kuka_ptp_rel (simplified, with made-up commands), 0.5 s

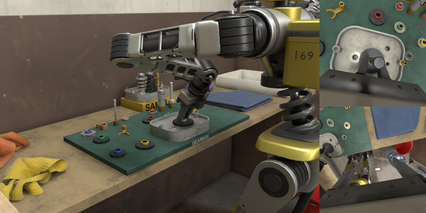R joints 122 72 -86 129 -59 110 -117, 280 -270 1139, 0 0 -100, 0 -100 0, 110. L joints 83 24 -114 130 -141 86 116, 351 62 873, 50 0 -87, 0 -100 0, 24. Torso joints 427. Base. Camera -356 856 1228, 69 -66 -28, -70 -72 -3

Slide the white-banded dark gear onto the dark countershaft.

L: PTP_REL {A1 -0.19, A2 0.07, A3 -0.16, A4 -0.17, A5 -0.34, A6 -0.21, A7 -0.01}
L: GRIP(38.8)
